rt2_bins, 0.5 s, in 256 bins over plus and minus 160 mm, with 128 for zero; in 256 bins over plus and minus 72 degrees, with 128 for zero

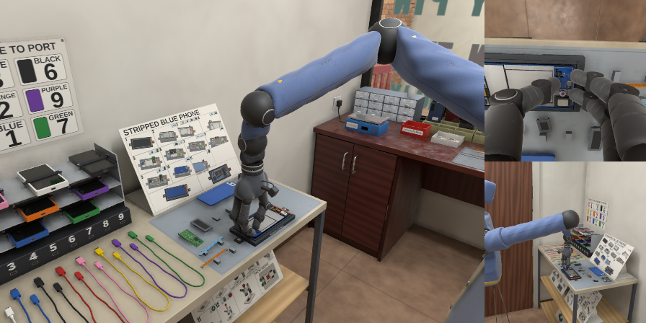R 701 2 41, 0 0 -100, -8 100 0, 12, tips 0 -18 177, 15 16 178, -15 16 178. Base. Camera 84 557 636, 69 -58 -42, -65 -76 -1

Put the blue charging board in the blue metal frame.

0 128 128 132 128 128 128 234 128 128 128 128 127 128 128 128 128 128 128 128
